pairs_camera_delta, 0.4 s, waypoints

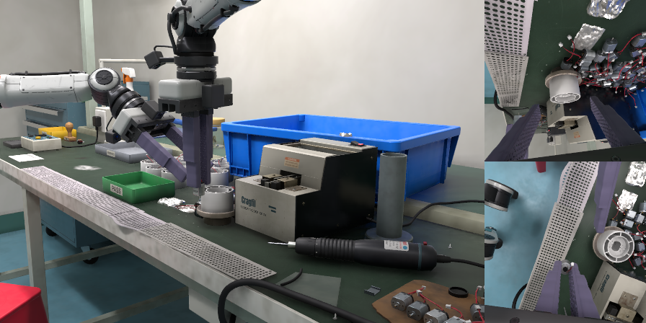R -73 28 813, 0 97 24, 60 -19 78, 14. L -93 15 941, 73 65 -21, 41 -17 90, 84. Camera 292, 0 -98 -19

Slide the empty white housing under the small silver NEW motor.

R: position x=-2 y=+0 z=+0 rotation rx=-2.6 ry=+5.6 rz=+0.7 grip=-14 | L: position x=+0 y=+0 z=+0
